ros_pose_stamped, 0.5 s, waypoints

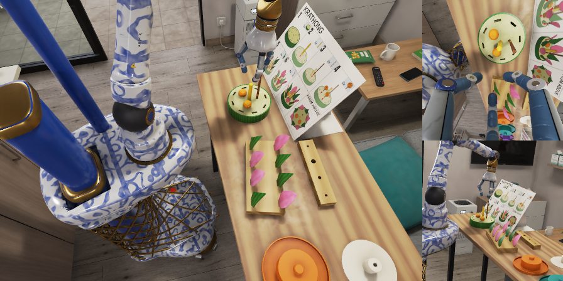R 453 -11 219, -17 -5 -98, 56 -83 -5, 44, tips 0 -29 146, 26 15 147, -26 15 146. Base. Camera 55 -512 795, 23 49 -84, 88 -48 -4
pose: {position: {x: 0.4531, y: -0.0108, z: 0.2192}, orientation: {x: 0.952, y: 0.292, z: -0.092, w: 0.001}}
gripper: {position: 0.0440}
thumb: {thumb_x: 0.0000, thumb_y: -0.0294, thumb_z: 0.1463}
index: {index_x: 0.0264, index_y: 0.0150, index_z: 0.1468}
middle: {middle_x: -0.0261, middle_y: 0.0151, middle_z: 0.1465}
base: {forward: 0.0000, left: 0.0000, turn_left: 0.000}

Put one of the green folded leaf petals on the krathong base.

pose: {position: {x: 0.4186, y: -0.1660, z: 0.2040}, orientation: {x: 0.860, y: 0.463, z: -0.173, w: -0.127}}
gripper: {position: 0.0441}
thumb: {thumb_x: 0.0000, thumb_y: -0.0295, thumb_z: 0.1463}
index: {index_x: 0.0264, index_y: 0.0151, index_z: 0.1467}
middle: {middle_x: -0.0262, middle_y: 0.0151, middle_z: 0.1464}
base: {forward: 0.0001, left: 0.0001, turn_left: 0.000}
